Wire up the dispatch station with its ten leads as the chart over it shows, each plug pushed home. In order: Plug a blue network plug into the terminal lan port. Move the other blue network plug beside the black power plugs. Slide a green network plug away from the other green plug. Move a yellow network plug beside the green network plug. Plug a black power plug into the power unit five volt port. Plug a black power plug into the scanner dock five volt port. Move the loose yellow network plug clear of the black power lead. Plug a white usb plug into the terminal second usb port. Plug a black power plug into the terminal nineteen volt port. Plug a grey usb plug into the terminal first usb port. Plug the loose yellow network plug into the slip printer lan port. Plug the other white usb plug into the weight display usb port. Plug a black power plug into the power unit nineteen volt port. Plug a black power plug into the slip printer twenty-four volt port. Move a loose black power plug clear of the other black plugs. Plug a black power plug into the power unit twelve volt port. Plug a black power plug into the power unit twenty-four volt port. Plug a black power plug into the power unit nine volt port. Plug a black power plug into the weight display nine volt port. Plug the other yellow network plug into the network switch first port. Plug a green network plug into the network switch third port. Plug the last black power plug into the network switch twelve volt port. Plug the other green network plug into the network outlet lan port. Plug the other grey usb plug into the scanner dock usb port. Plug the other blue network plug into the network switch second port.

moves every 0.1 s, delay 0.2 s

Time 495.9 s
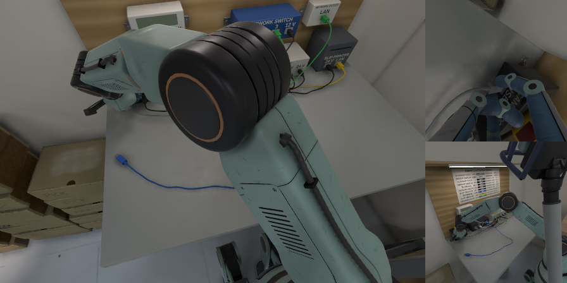C556 R431624372488583554486445582025t500528602i516499642m483503644e503537290 E485556

Rt500500501i502508505m501505503
Ri498507505
Ri494509504m504501501
R500500501i491512503
Ri490516503
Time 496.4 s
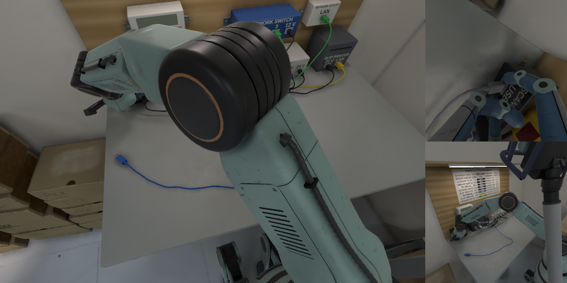C556 R431624372488583554486445582038t500528602i525507645m476511646e503537290 E485556

Ri493518502
Ri499519501
R502500503501501500500i505519499
R505502498506499500500i504515497
R507503492512497501500i506512497
